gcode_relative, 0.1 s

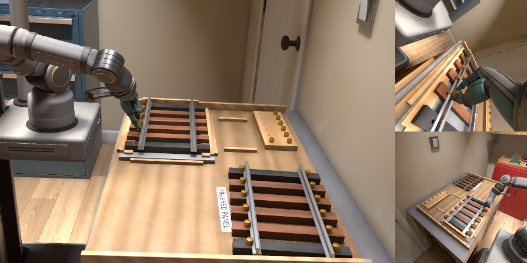R 324 -147 84, 31 -3 -95, 11 99 0, 2, tips 13 29 104, 13 50 105, 5 38 53. Base. Camera 421 -1274 578, 5 91 -41, 100 -3 6

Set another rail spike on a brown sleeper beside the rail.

G91 G1 X0.0 Y0.0 Z0.0 A0.0 B0.0 C0.0 S0.1
